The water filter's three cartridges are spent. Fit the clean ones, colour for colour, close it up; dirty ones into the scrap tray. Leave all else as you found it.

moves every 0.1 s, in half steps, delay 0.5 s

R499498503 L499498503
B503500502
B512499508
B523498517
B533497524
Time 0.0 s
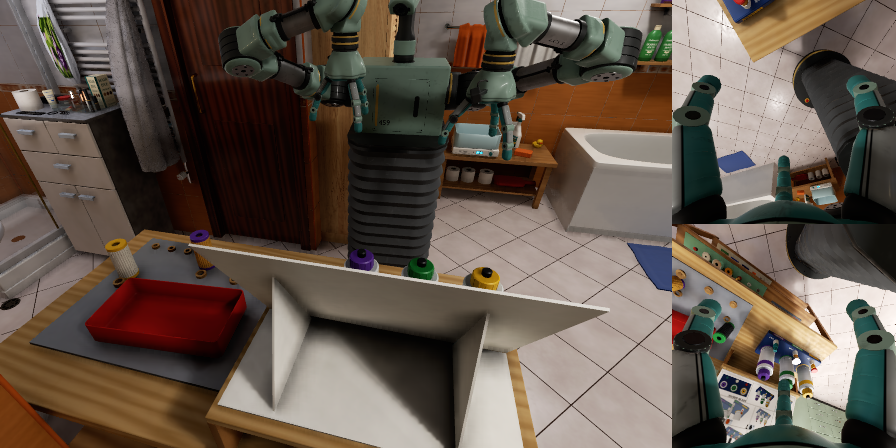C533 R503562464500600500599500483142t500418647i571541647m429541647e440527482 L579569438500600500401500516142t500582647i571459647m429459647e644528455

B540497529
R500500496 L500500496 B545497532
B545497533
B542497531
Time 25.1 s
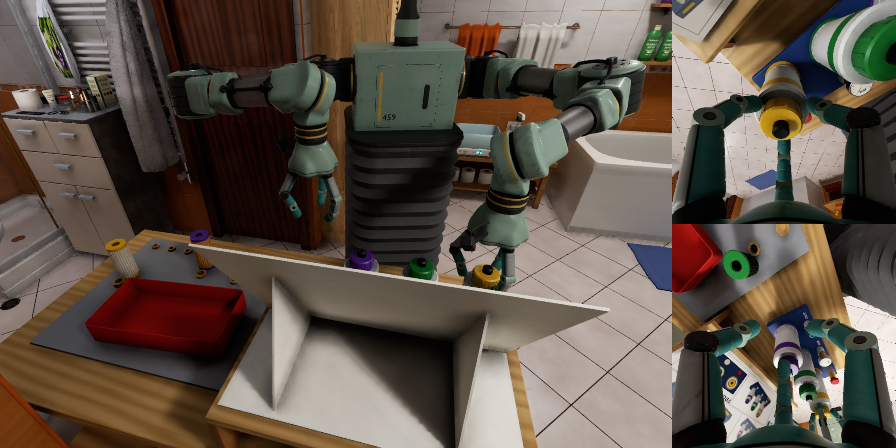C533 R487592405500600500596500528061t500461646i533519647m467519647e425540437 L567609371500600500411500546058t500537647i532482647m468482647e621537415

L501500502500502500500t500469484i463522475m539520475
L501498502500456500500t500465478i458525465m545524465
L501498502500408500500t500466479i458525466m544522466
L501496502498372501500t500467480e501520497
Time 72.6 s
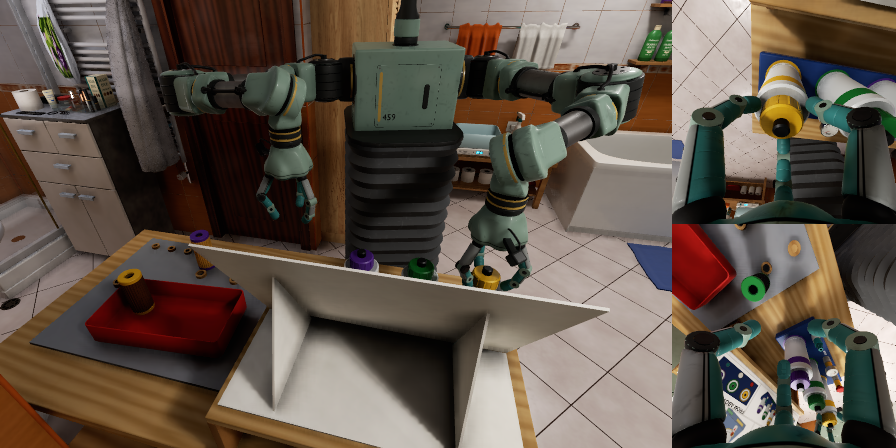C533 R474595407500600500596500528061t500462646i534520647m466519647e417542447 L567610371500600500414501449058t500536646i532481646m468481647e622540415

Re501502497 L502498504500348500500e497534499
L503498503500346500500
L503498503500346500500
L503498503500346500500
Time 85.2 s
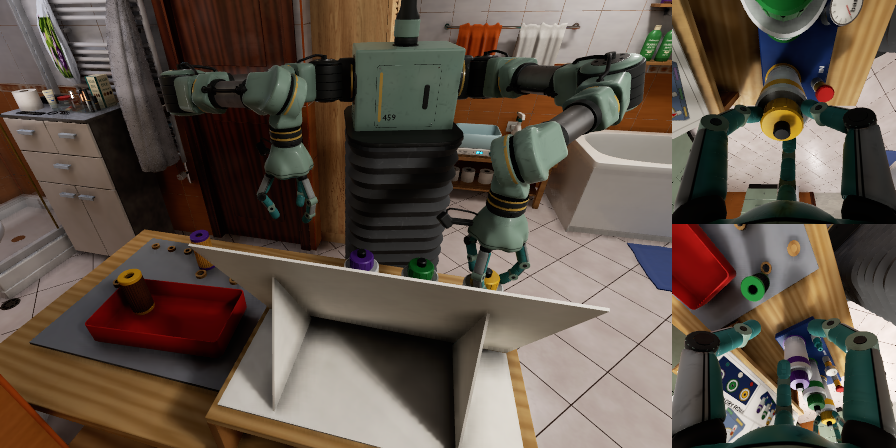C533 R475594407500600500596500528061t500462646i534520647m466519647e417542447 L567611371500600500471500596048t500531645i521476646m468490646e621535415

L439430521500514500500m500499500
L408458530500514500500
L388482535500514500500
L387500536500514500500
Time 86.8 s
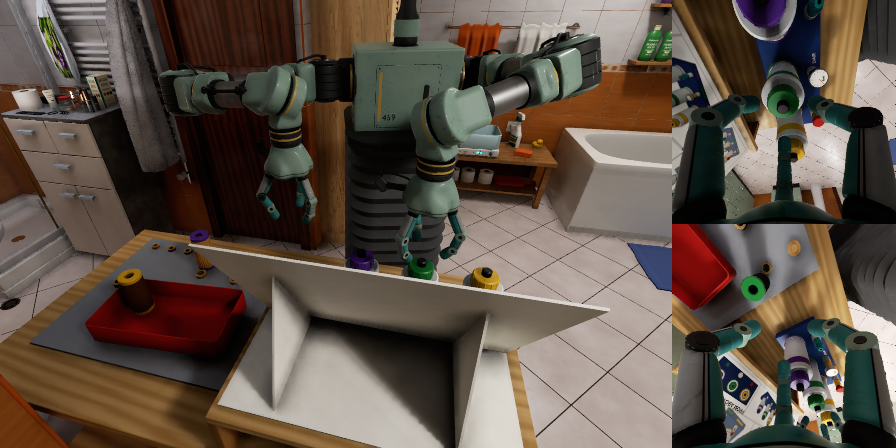C533 R475595407500600500596500528061t500462646i534520647m466519647e417542447 L538598379500600500490500600062t500539647i534480647m466481646e599527414

L503558503t500496500i496503500m503501501
L503560503t500488500i489506500m510505501
L503550503t500488500i490506500m510505500
L502530504t500496499i495503499m506503499
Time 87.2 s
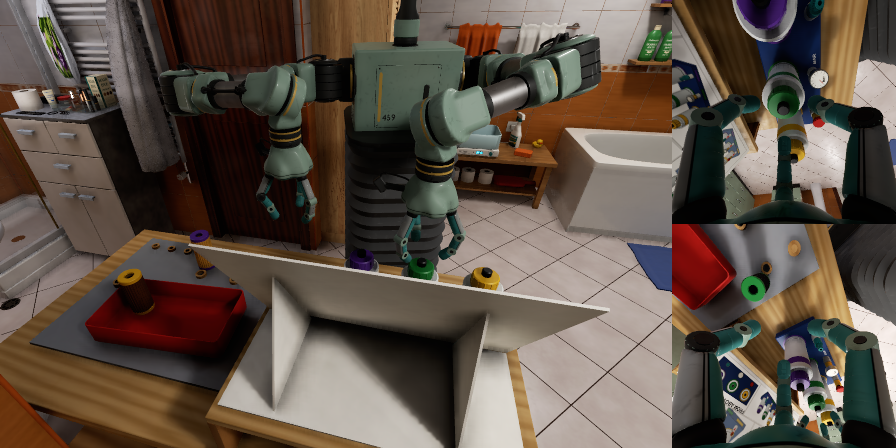C533 R474595407500600500596500528061t500462646i534520647m466519647e417542447 L538599379500600500490500600062t500539647i534480647m466481646e598527414

Lt500487494i482511491m519511491
Lt500476487i469518480m533519480
L500502504501500502500t500468482i461523470m541524469
Lt500469482i461523470m541524469
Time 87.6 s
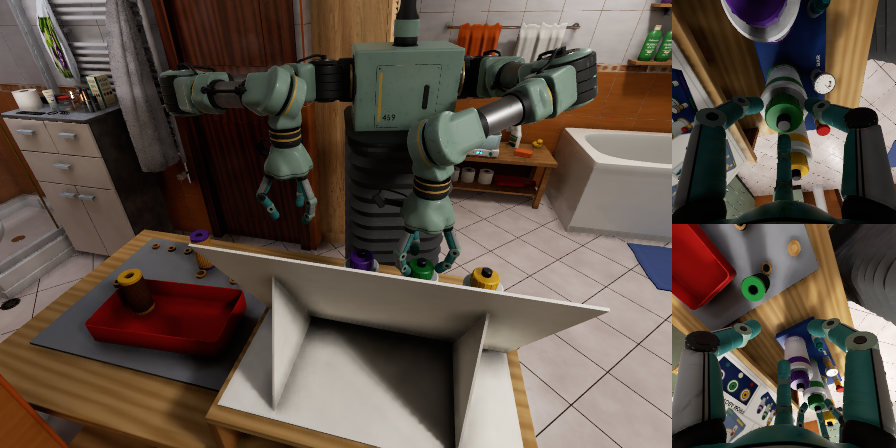C533 R474595407500600500596500528061t500462646i534520647m466519647e417542447 L538608379500600500491500600050t500532647i528484647m471483647e598532413

L500498504501492502500
L500498504500454500500
L500498504500408500500m540525470
L500498504500372500500i460521470e499520498
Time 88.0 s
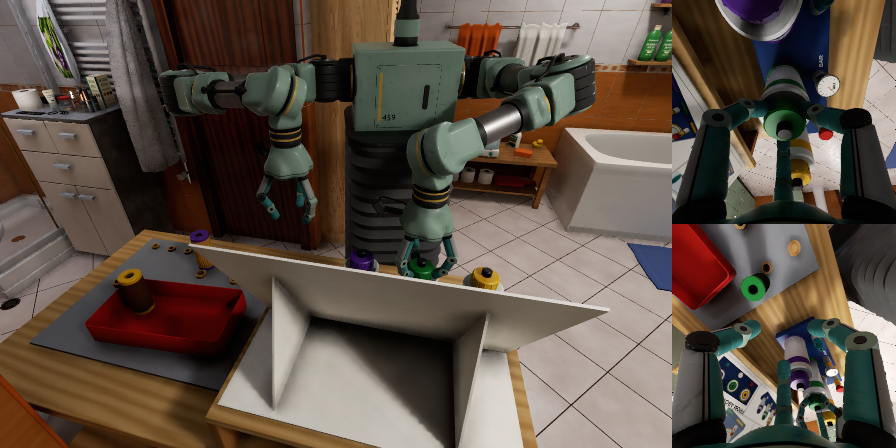C533 R475595407500600500596500528061t500462646i534520647m466519647e417542447 L538611378500600499491501600039t500526645i523487645m474484646e598534412

L498498505500354500500t500469483m535529471
L495498504500346500500i457517470
L498498505500344500500
L498498505500344500500
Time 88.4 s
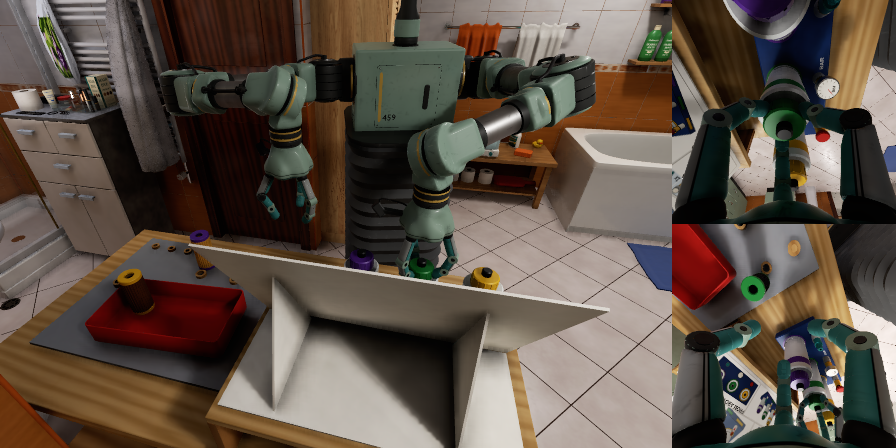C533 R475595407500600500596500528061t500462646i534520647m466519647e417542447 L538611378500600499480501598038t500526644i524488645m477482645e598535412

L499498507500346500500
L497498508500346500500i459521469m536529470
L497498508500346500500e499530498
L497498508500344500500
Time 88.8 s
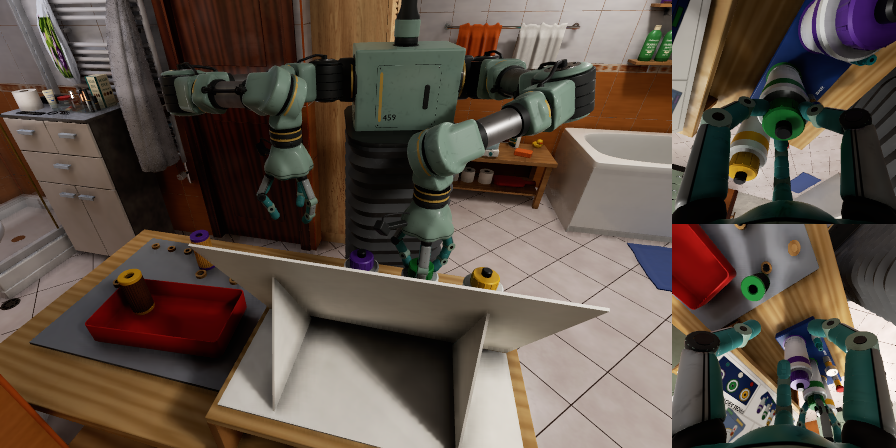C533 R475595407500600500596500528061t500462646i534520647m466519647e417542447 L539611378500600499417501556038t500526644i524487645m477483645e599537412

L495498509500344500500
L495498509500344500500i458519469m535530471
L495498509500346500500
L495498509500346500500
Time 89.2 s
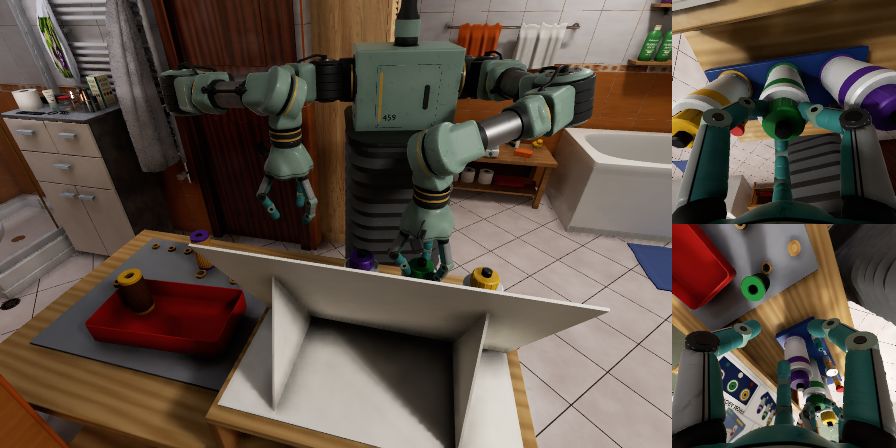C533 R475595407500600500596500528061t500462646i534520647m466519647e417542447 L539610378501600500403501477038t500526644i524487645m477483645e599539412

L494498507500346500500
L493498508500344500500
L492498506500344500500
L492498506500346500500e492540501
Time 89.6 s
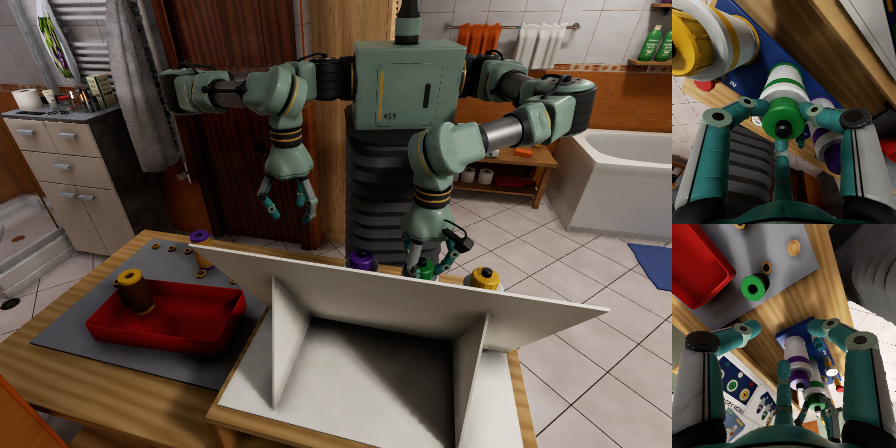C533 R475595407500600500596500528061t500462646i534520647m466519647e416541447 L539610378501600500453501412038t500526644i524487645m477483645e600543411

L494498505500346500500e492542501
L493498503500346500500e495538502
L495498502500344500500t500475488i467516480m529523481e492534501
L495498502500344500500t500491497i488505496m511508496
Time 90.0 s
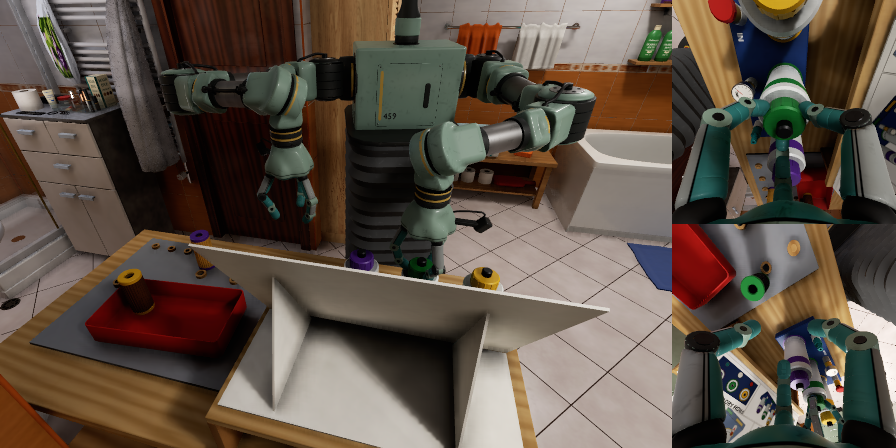C533 R475595407500600500596500528061t500462646i534520647m466519647e416541447 L539610378501600501534500406038t500527645i524488645m477484645e600546411

L496498502500352500500t500501500i501500500m501499500
L496498502500392500500t500501500i502498500m500497500
L499500503500436500500t500501500i503497500m498497500
Lt500501499i504497500m497497500
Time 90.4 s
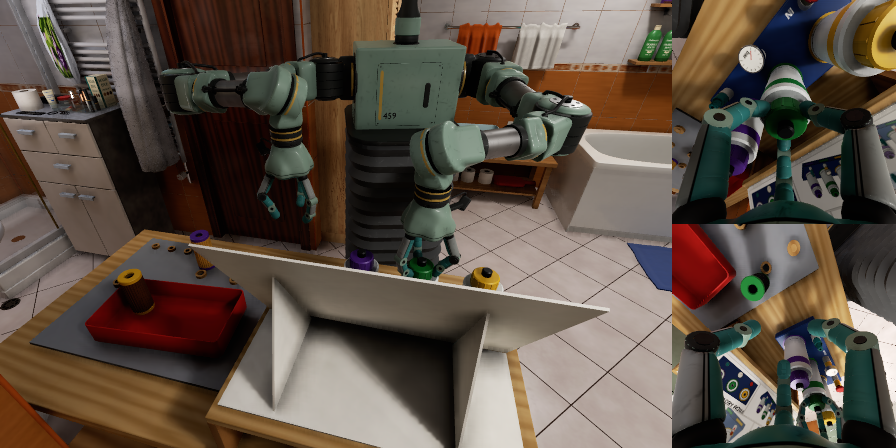C533 R475595407500600500596500528061t500462646i534520647m466519647e416541447 L539610379500600501592500462038t500528645i523488645m476486645e601552411

L502498505501498502500t500503500i506496501m495497501
L502496505501544502500t500505501i506496501m495498501
L503496503500590500500t500505501
L503496501498626501500t500502501
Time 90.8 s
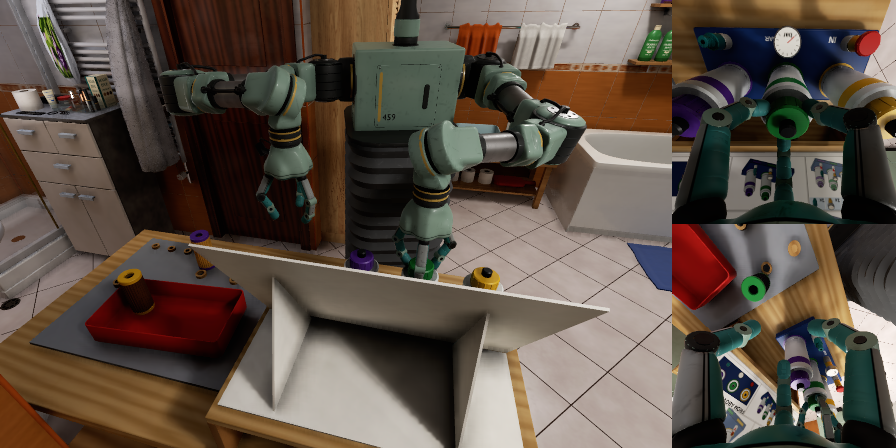C533 R474595407500600500596500528061t500462646i534520647m466519647e417542447 L538610378500600501595500532043t500532646i524488645m475485646e600556412

L503496501498642501500
L503496501501650502500i501499500m499500500
L503498503500652500500
L503498503500652500500e493476499
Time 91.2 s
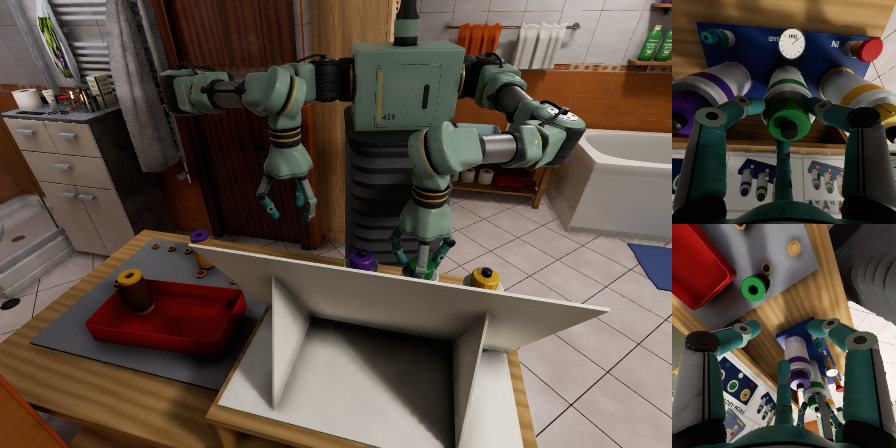C533 R474595407500600500596500528061t500462646i534520647m466519647e416542447 L538610379500600501596500527055t500536646i530483646m470482646e600557412

L502498504500654500500
L502496504500654500500
L503496501500654500500
L503496503501652502500
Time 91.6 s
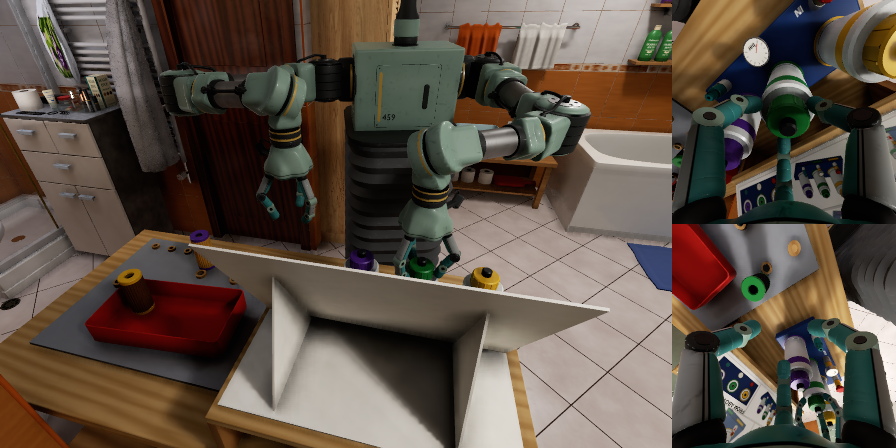C533 R475595407500600500596500528061t500462646i534520647m466519647e417542447 L538610379500600501588500453057t500537647i532482646m469482647e600552411

L503498503501652502500
L503496503500654500500
L503498503500654500500
L502496504500654500500
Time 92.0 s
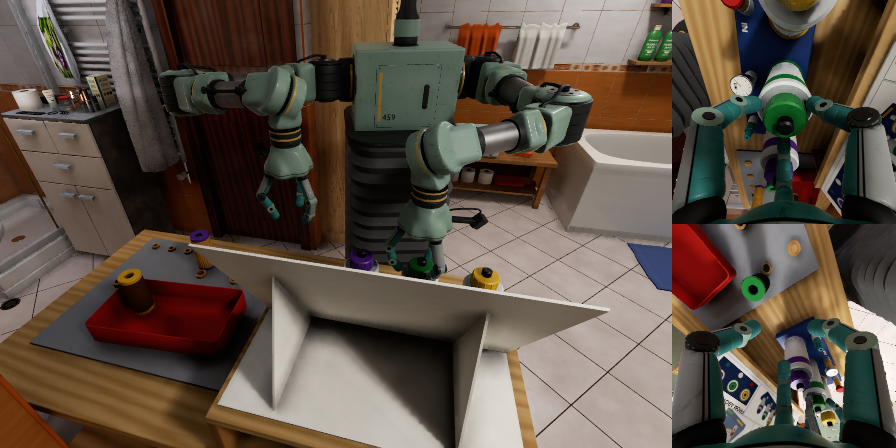C533 R475595407500600500596500528061t500462646i534520647m466519647e417542447 L538610379501600500524500403058t500537647i532482646m468482647e600547411

L502498504500654500500
L503496501501654502500e494488501
L503498503501652502500
L503498503500652500500
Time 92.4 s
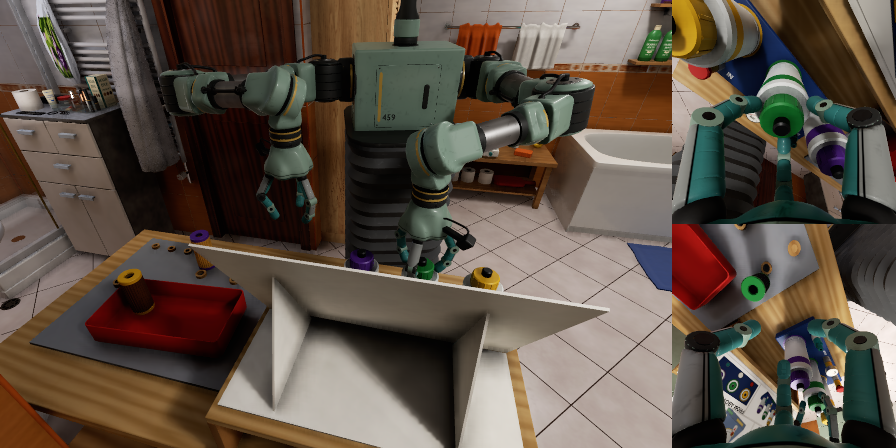C533 R475595407500600500596500528061t500462646i534520647m466519647e417542447 L538610379501600500444500417058t500537647i532482646m468482647e600543411

L503498503500652500500
L501496502500654500500
L502496504500654500500t500496500i497501500m504502500
L501496502501654502500t500490500i491505500
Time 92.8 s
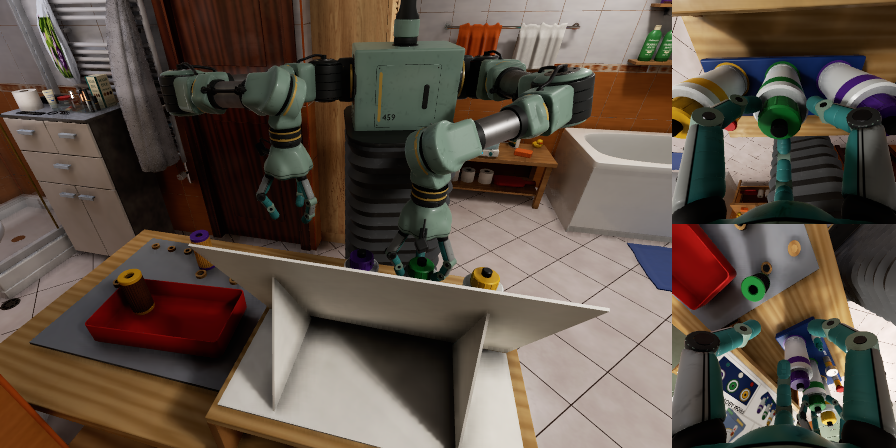C533 R474595407500600500596500528061t500462646i534520647m466519647e417542447 L538610379501600500401500486058t500537647i532482646m468482647e599539412

L503498503501646502500t500495500m504502500
L503498503500608500500t500495500i496502500m504502500
Lt500499500m502500500
L502498504t500490497i489507496m513507496
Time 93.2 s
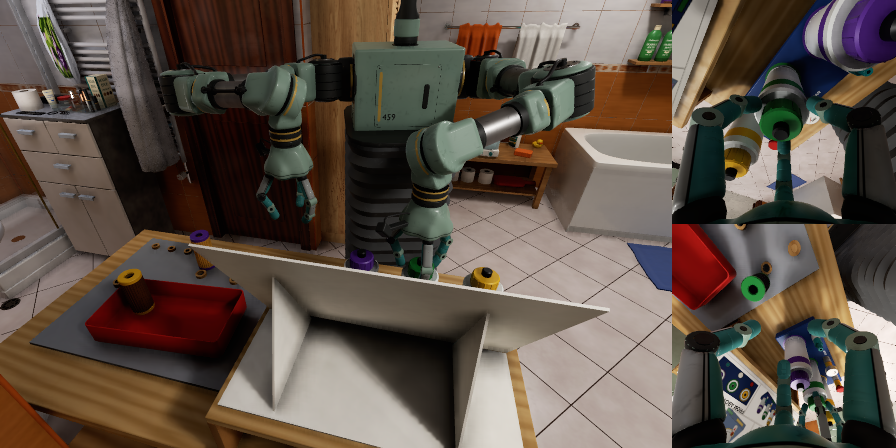C533 R475595407500600500596500528061t500462646i534520647m466519647e417541447 L538610379500600499423501564058t500537647i532482646m468482647e599537412

Lt500478491i474516486m527516486
Lt500468482i462522472m540523472
Lt500473486i467519478m536520477
L502496504501492502500t500476488i470516481m533518480
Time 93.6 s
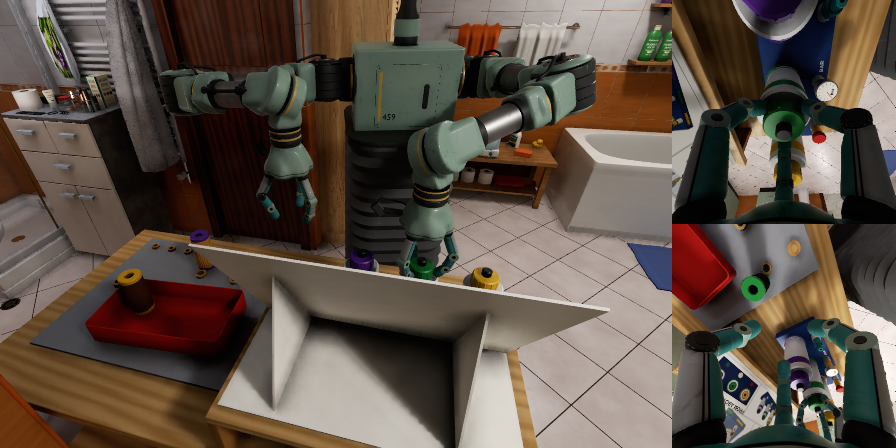C533 R475595407500600500596500528061t500462646i534520647m466519647e417541447 L538610378500600499484501599046t500530647i525485646m471484647e599534412

L502494504500454500500t500477488i471516482m532518481
L502494504500408500500t500478489e499518498
L502494504500374500500
L502494504498356501500
L502494505498350501500
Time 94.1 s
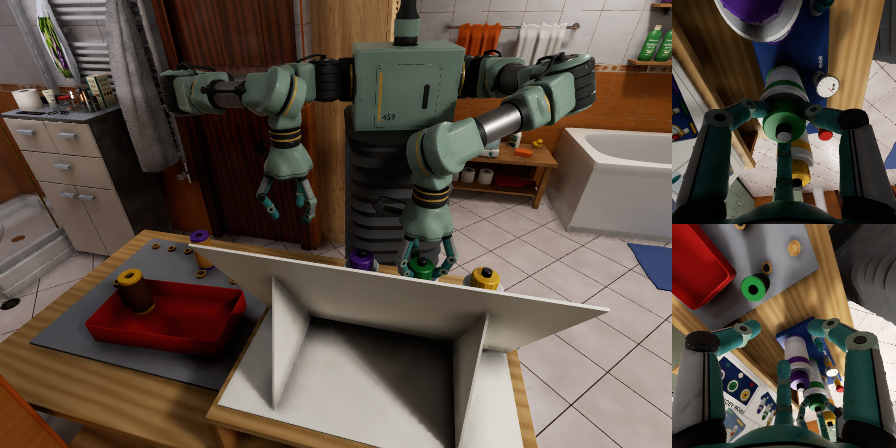C533 R474595407500600500596500528061t500462646i534520647m466519647e417541447 L538611379500600499491500600038t500525645i522487645m473485646e598534412

L501494506500346500500
L501494506500346500500
L501494508500346500500i469515481m531520481
L500494509500346500500
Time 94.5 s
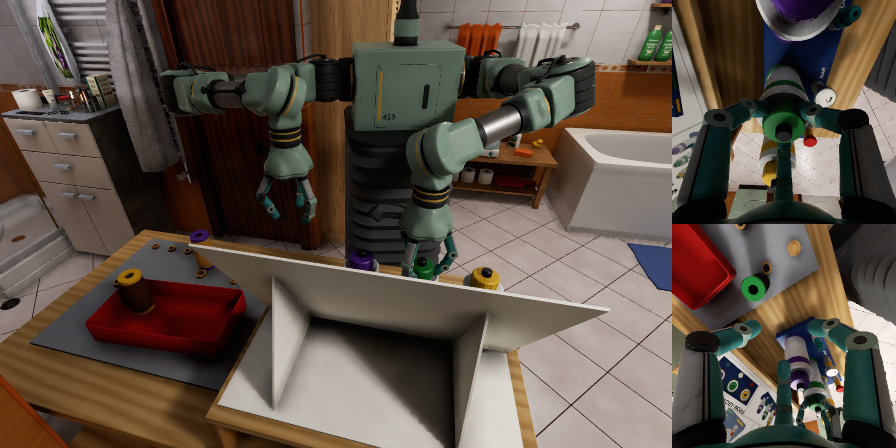C533 R475595407500600500596500528061t500462646i534520647m466519647e417541447 L538610378500600500455500589038t500525645i523487645m474485646e599536412

L500494509500346500500
L498494510500344500500t500477488i467515480m531521480
L498494510500346500500e497526499
L496494511500346500500e497532499
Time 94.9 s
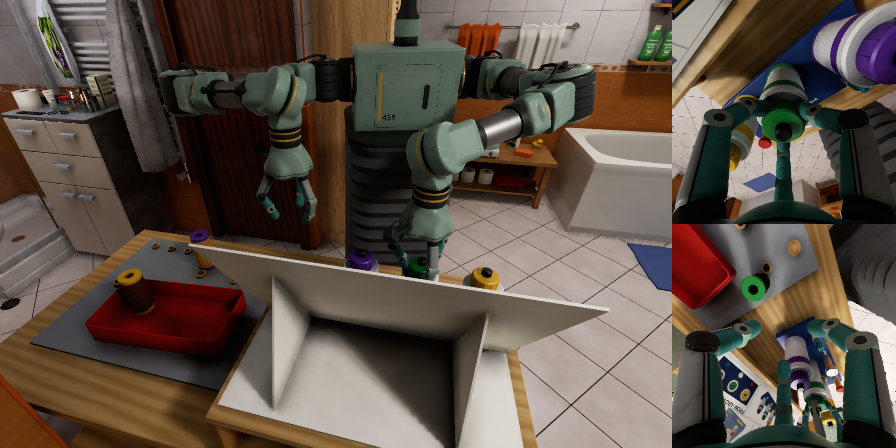C533 R475595407500600500596500528061t500462646i534520647m466519647e417541447 L538610378500600499404501528038t500525645i523487645m474484646e599538412

L496494511500346500500
L494494511500346500500i466514479m531521480
L493494510500346500500
L493494510500346500500t500475487i465513478m531522479
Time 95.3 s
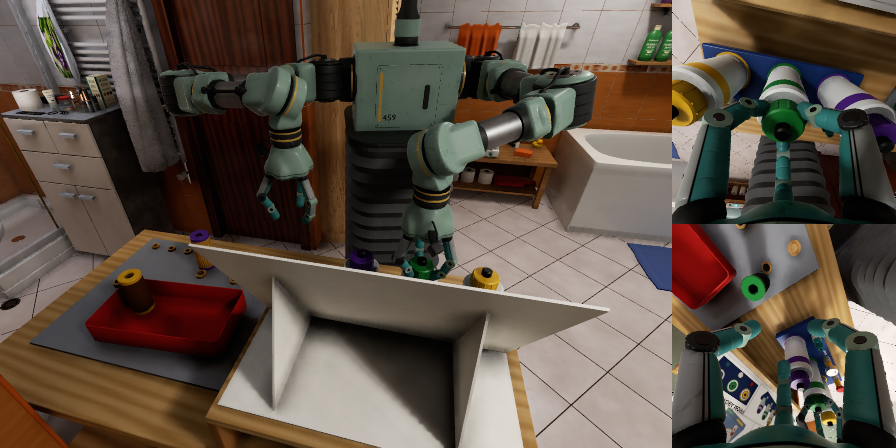C533 R475595407500600500596500528061t500462646i534520647m466519647e416541447 L539610378501600500415501448038t500525645i524488645m475484646e599540412

L493494508498346501500
L493494508498346501500t500473486i464513477m532522478
L492494506498346501500i463514477m533522478
L491494504500346500500t500472485i463514476m534521477
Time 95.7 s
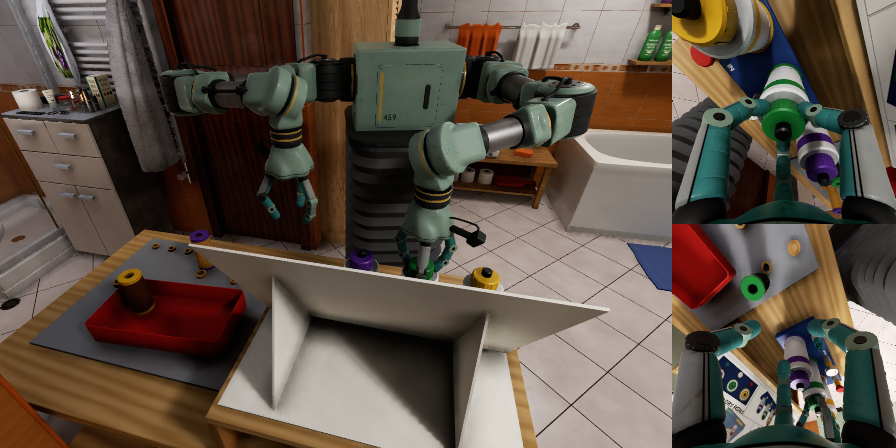C533 R475595407500600500596500528061t500462646i534520647m466519647e416542447 L539610378501600500482500402038t500525645i524488645m475485646e600544411

L491494504500346500500t500478490i472513484m527517485e490536502
L491494504498346501500t500492497i489504496m510506496e490538502
L492494501498354501500t500501500i501500500m500499500e490536502
L495494502498394501500t500501500i502498500m499498500e490530502
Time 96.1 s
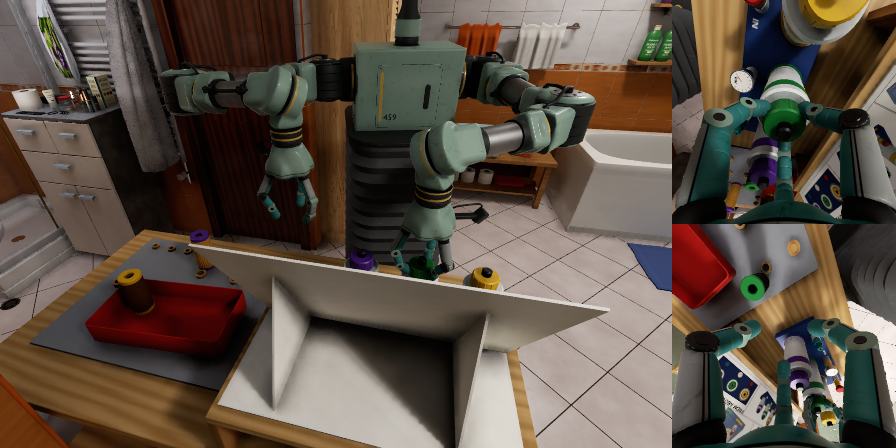C533 R475594407500600500596500528061t500462646i534520647m466519647e416542447 L539610378501600501561500421038t500526645i523488645m474486645e601548411

L496496502501438502500t500501499i503497500m498497500
L499496503t500501499i503496500m497497500
L502498504500498500500t500504500i506495501m495497501
L503498503500544500500t500505500m497498501
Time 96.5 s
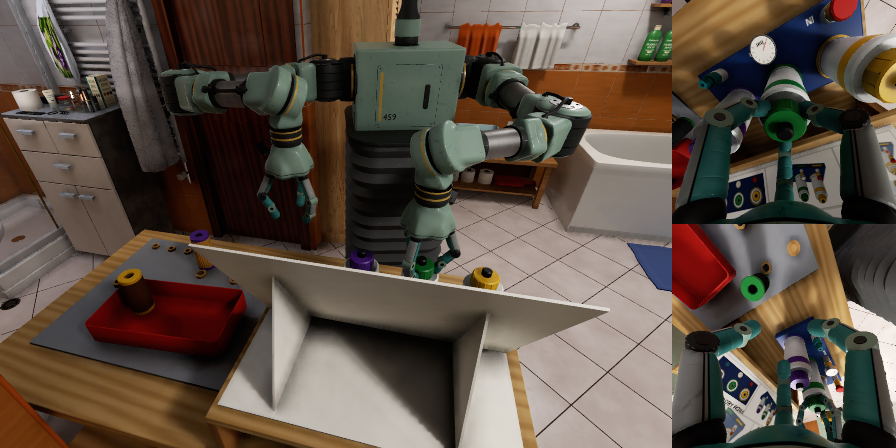C533 R475595407500600500596500528061t500462646i534520647m466519647e417542447 L539610379500600501600500493039t500527646i523489645m474487646e601553412

L503498503498590501500t500505501i504496501
L503496503500626500500t500502500m499499500
L503496501500644500500
L503496501500650500500
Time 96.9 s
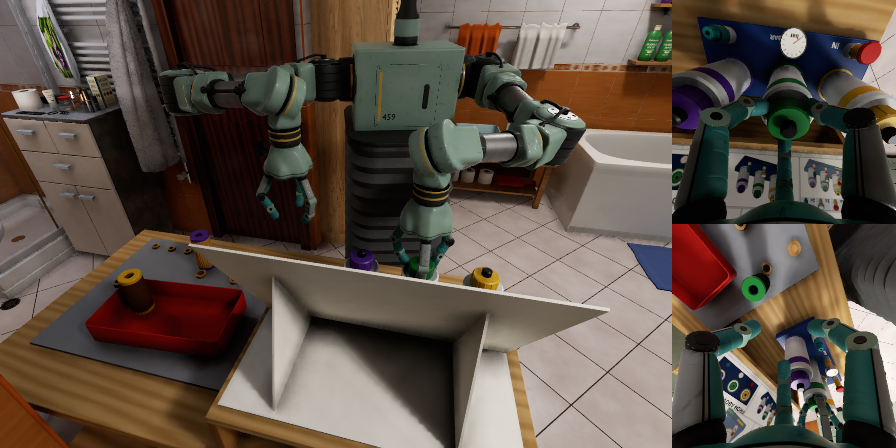C533 R474595407500600500596500528061t500462646i534520647m466519647e416541447 L538610379499600501593500538047t500533646i526487645m472484646e600557412

L503498503501652502500
L503498503501652502500i501500500
L503498503501654502500
L502496504500654500500
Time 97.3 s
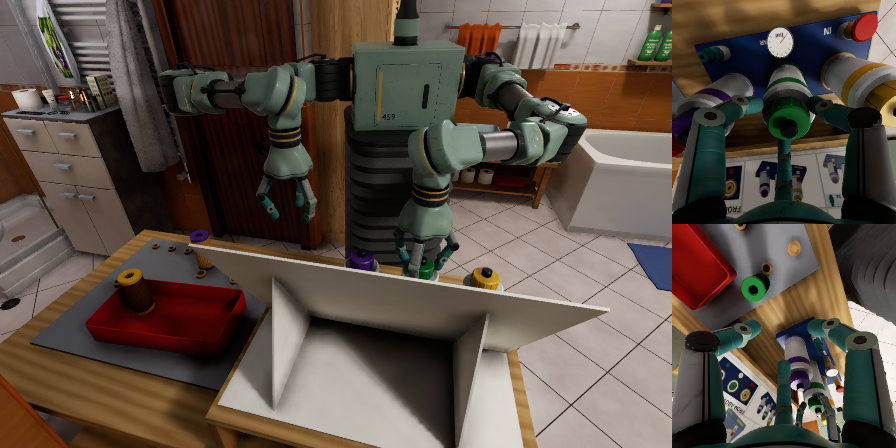C533 R474595407500600500596500528061t500462646i534520647m466519647e417541447 L538610379500600501600500502057t500537646i531482646m469482647e600554412

L502496504500654500500
L502496504500652500500
L503496503501652502500
L503498503501654502500
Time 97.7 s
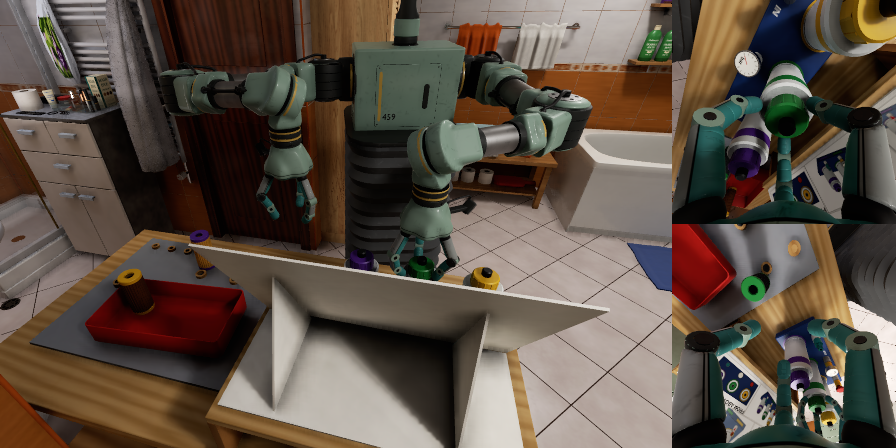C533 R474595407500600500596500528061t500462646i534520647m466519647e417541447 L538610379500600501570500428057t500537646i531482646m468482647e600549411

L503498501501654502500e494488501
L503498503500654500500
L502498504500652500500
L502496504500654500500
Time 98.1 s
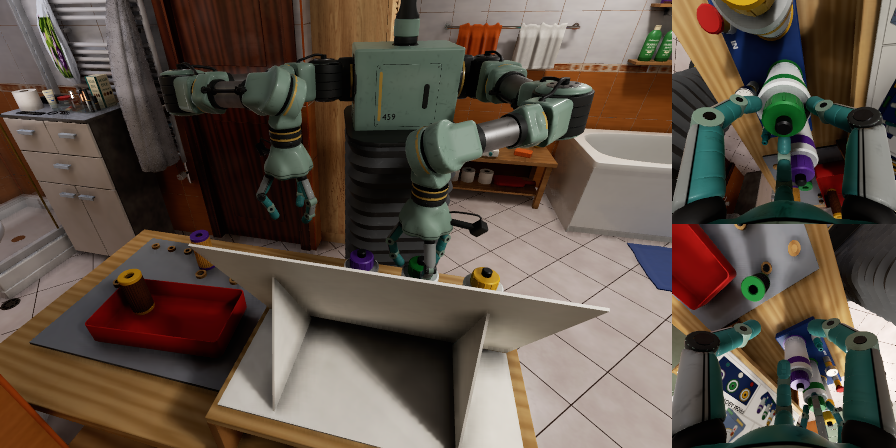C533 R475595407500600500596500528061t500462646i534520647m466519647e417541447 L538610379501600500493501400058t500537646i532482646m468482647e600544411

L502496504501654502500
L503496503501654502500
L503498503501654502500
L503498501500652500500
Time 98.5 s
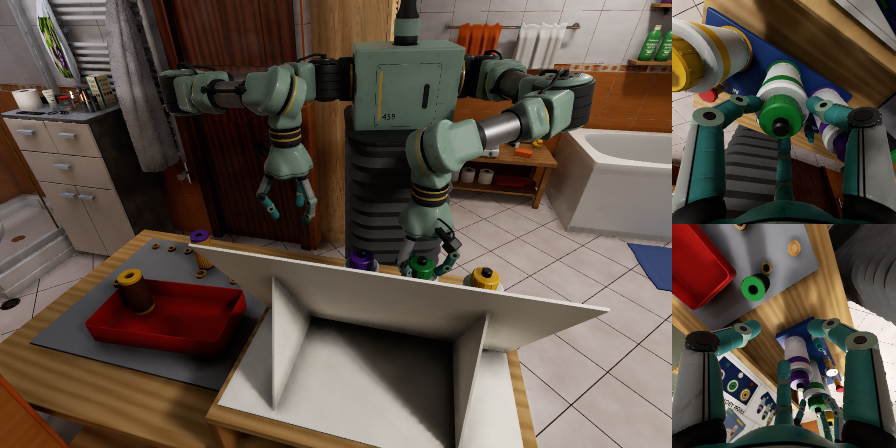C533 R475595407500600500596500528061t500462646i534520647m466519647e417541447 L538610379501600500421501438058t500537646i532482646m468482647e599541411

L503498503500652500500t500497500i497502500m504502500
L501498502500654500500t500490500i491505500
L502496504501646502500i496502500m504502500
L502496504501608502500t500496500i496502500m501500500
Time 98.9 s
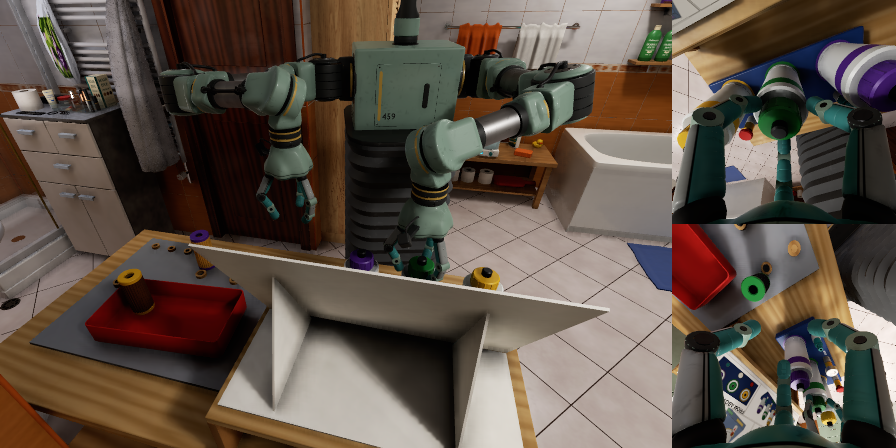C533 R474595407500600500596500528061t500462646i534520647m466519647e417541447 L538610379501600500401501517058t500537646i532482646m468482647e599537412

Lm502501500
L503498503500526500500t500493497i487507495m513507495
L501498502500502500500t500479491i473516485m529516486
L501496502500456500500t500468483i462522472m541523472
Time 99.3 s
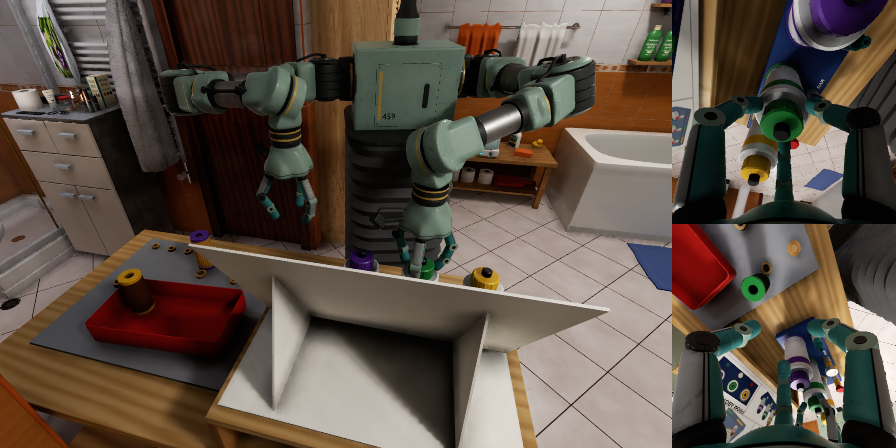C533 R475595407500600500596500528061t500462646i534520647m466519647e417541447 L538610379500600499446501584052t500534646i530483646m470483647e599535412

L502496504500410500500t500468481i461522469m542524468e499518498
L502494504498372501500i461520470m541524469
L502494504498356501500t500470483i462519472m540524471
L502494504500350500500t500471484m539525471
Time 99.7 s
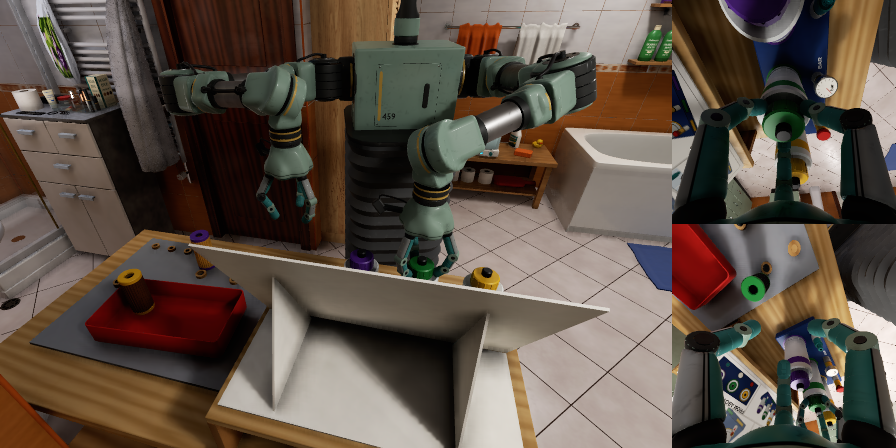C533 R475595407500600500596500528061t500462646i534520647m466519647e417541447 L538610379500600500490500599043t500528646i524486646m472484646e598534412

L502494504500348500500i461519471
L502494505500346500500
L501494508500346500500
L501494508500346500500i461518472m538526471
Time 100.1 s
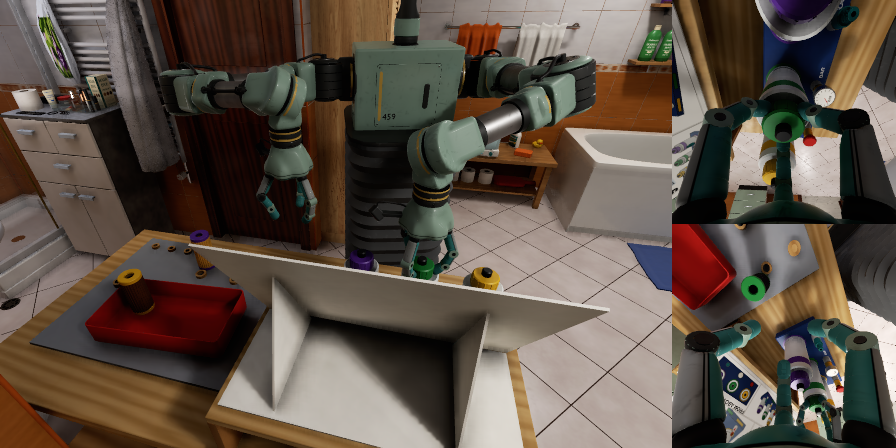C533 R475595407500600500596500528061t500462646i534520647m466519647e417541447 L538610378500600500455500589037t500525644i523489645m475484645e599535412

L500494509500346500500
L500494509500346500500i460517472e495524498
L499494512500346500500e497532497
L499494512500346500500t500472484i460516472m536526472e495528498
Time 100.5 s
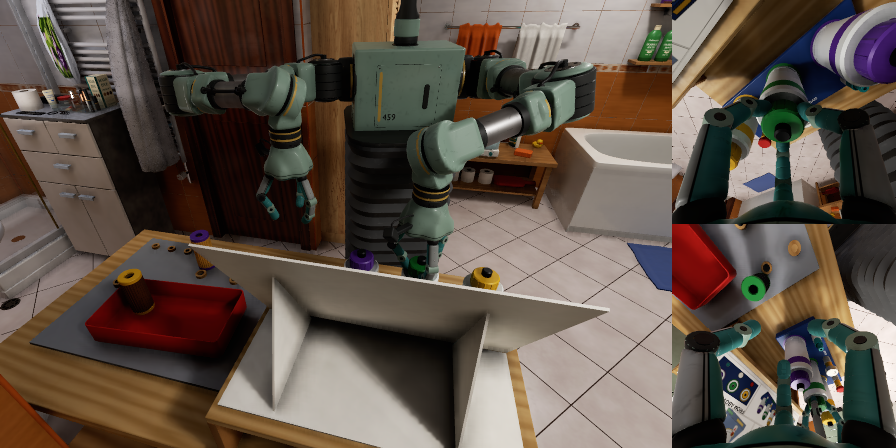C533 R475595407500600500596500528061t500462646i534520647m466519647e417541447 L538610378500600499404500528037t500524644i523489645m475484645e599537412

L496494511500346500500e495528498
L494494511500346500500
L494494511501346502500i459515472m535526473
L493494510501346502500
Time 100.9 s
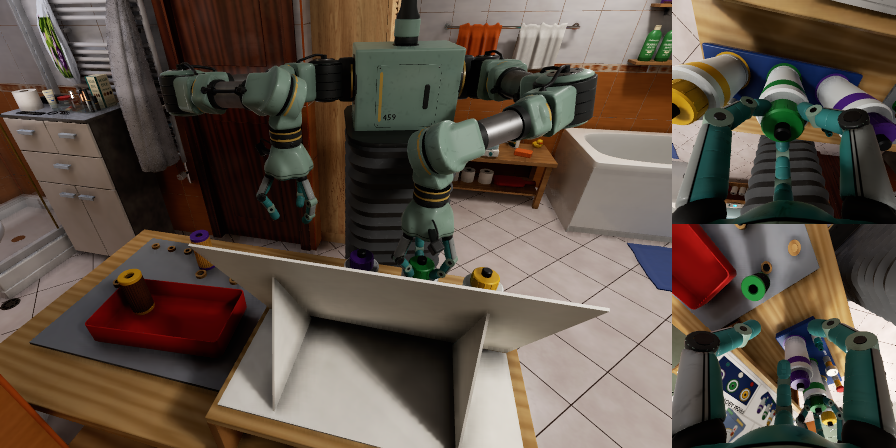C533 R475595407500600500596500528061t500462646i534520647m466519647e416541447 L539610377501600499415500447037t500524644i524489645m475484645e600539412

L492494510500348500500
L491494509500348500500
L490494507500348500500t500470483i459514471m537526472
L490494507498346501500
